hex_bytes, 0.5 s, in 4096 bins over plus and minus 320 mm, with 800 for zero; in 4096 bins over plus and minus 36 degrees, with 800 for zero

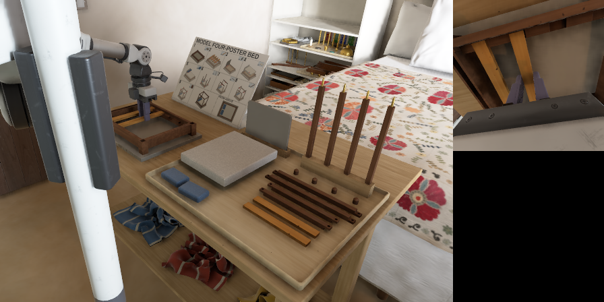R -278 517 1154, 2 100 -2, 72 -3 -69, 21. Base. Camera 571, 2 49 87, 100 -5 0

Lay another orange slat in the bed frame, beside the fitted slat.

7FE80180582C7FA801ACB800800800
